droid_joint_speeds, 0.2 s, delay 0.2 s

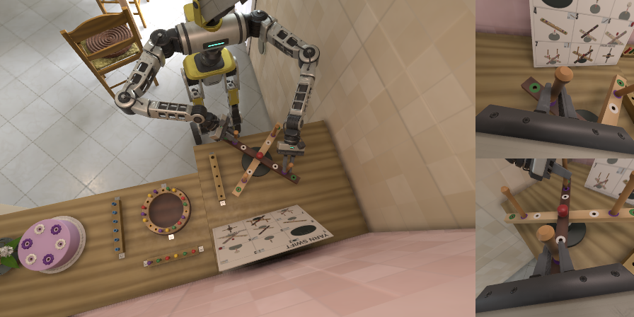R joints 81 46 -87 112 -113 38 20, 496 -30 130, 46 65 -61, 82 -58 0, 15. L joints 97 29 -113 68 -104 25 34, 709 140 129, 74 -30 -60, -38 -93 0, 15. Torso joints 419. Base. Camera 895 -214 1094, -29 16 -94, 32 94 6

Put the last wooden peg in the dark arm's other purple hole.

[-0.05, -0.01, -0.01, -0.01, -0.06, -0.03, 0.01, 1.00, -0.04, -0.01, -0.01, -0.01, -0.05, -0.03, 0.04, 1.00, 0.000, 0.000, 0.000, 0.00]
